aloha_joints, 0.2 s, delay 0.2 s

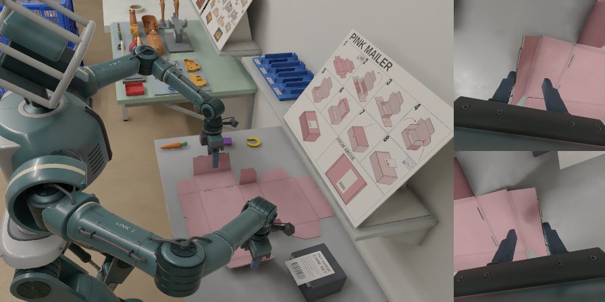R joints 92 46 -110 88 -84 68 -142, 509 -252 60, 1 9 -100, 3 -100 -9, 48. L joints 89 38 -105 90 92 -69 53, 500 169 60, 1 -10 -100, 2 -99 10, 49. Torso joints 384. Base. Camera 215 -849 981, 24 73 -64, 96 -26 6
[1.552, 0.667, -1.834, 1.579, 1.607, -1.211, 0.924, 0.44, 1.607, 0.810, -1.918, 1.527, -1.460, 1.188, -2.485, 0.43, 0.384, 0.000, 0.000, 0.000]

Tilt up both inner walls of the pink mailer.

[1.566, 0.620, -1.827, 1.565, 1.605, -1.244, 0.941, 0.44, 1.620, 0.712, -1.905, 1.582, -1.485, 1.209, -2.304, 0.43, 0.384, 0.000, 0.000, 0.000]
